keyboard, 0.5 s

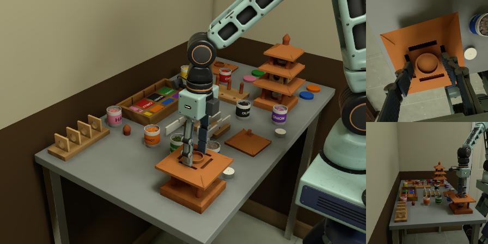R 54 616 899, 0 100 -2, 56 1 83, 59. Base. Camera 748, 2 51 86, 100 -4 0

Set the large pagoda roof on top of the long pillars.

> d2 r14 w4
